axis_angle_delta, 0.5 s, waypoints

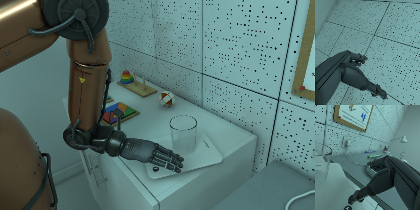R 449 -290 881, 63 -13 -77, 24 -91 35, 81, tips 12 -10 103, 17 88 105, 3 90 106, -11 90 102. L 550 92 1351, 86 -51 2, -46 -79 -40, 81, tips 13 10 103, 18 -89 104, 3 -89 105, -11 -90 102. Camera 198 -670 1289, 47 74 -48, 81 -58 -9

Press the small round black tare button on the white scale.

right position: 0.2 -0.3 -3.4; thumb: 0.0 0.0 0.0; index: 0.0 0.2 0.0; middle: 0.0 0.0 0.0; ring: 0.0 0.0 0.0
